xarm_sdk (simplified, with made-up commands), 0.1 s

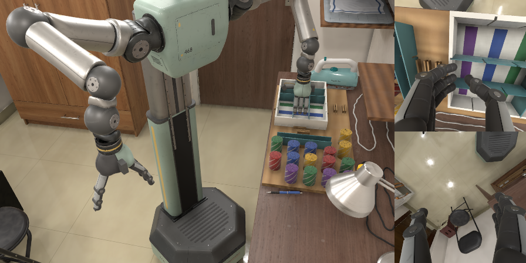R 420 -523 1187, 0 0 -100, 0 100 0, 126, tips 0 -75 145, 23 74 147, 0 74 147, -23 74 147. L 257 482 863, 5 -7 -100, -59 80 -9, 14, tips 0 17 145, 23 -15 146, 0 -15 147, -23 -15 146. Base. Camera 1081 -758 1880, -63 47 -61, 64 76 -7
right.set_servo_cartesian([419.9, -523.3, 1187.4, 180.0, -0.1, -180.0])
right.set_gripper_position(850)
right.move_thumb(0.0, -75.3, 145.1)
right.move_index(23.0, 73.6, 146.7)
right.move_middle(0.0, 73.6, 146.7)
right.move_ring(-23.0, 73.6, 146.7)
left.set_servo_cartesian([257.0, 481.6, 862.8, -175.1, 0.3, -143.7])
left.set_gripper_position(96)
left.move_thumb(0.0, 17.2, 144.8)
left.move_index(23.0, -15.0, 146.4)
left.move_middle(0.0, -14.7, 146.6)
left.move_ring(-23.0, -14.9, 146.4)
base.move(0.0, 0.0, 0.0)

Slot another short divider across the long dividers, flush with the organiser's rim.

right.set_servo_cartesian([420.0, -523.3, 1187.4, 179.9, -0.1, -180.0])
left.set_servo_cartesian([286.2, 437.0, 864.2, -174.1, 0.4, -144.2])
left.set_gripper_position(94)
left.move_thumb(0.0, 16.9, 144.7)
left.move_index(23.0, -15.1, 146.4)
left.move_middle(0.0, -14.2, 146.6)
left.move_ring(-23.0, -14.4, 146.4)
base.move(0.0, -0.1, 0.0)
